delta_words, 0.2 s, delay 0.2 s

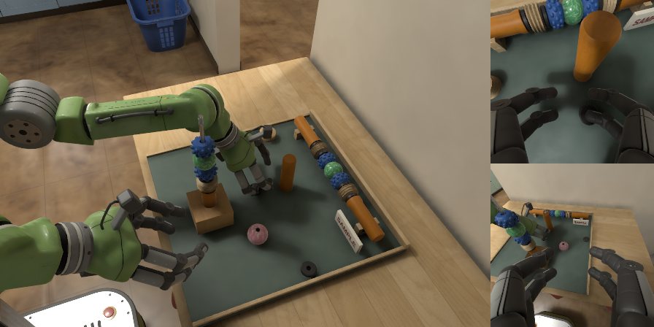R -88 503 284, 68 60 42, 52 0 -85, 53, tips 18 -34 146, 18 34 147, -18 34 147, -18 -34 147. L 50 703 562, 53 85 2, 3 0 -100, 40, tips 18 28 131, 18 -28 130, -18 -28 131, -18 28 131. Base. Camera 731, 1 76 65, 100 -1 0

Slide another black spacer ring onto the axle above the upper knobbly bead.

R right 1 open 1t500500500i500500500m500500500r500500500 L right 1 up 20 near 14 cw 3 tipright 5t500501500i500499500m500500500r500501500
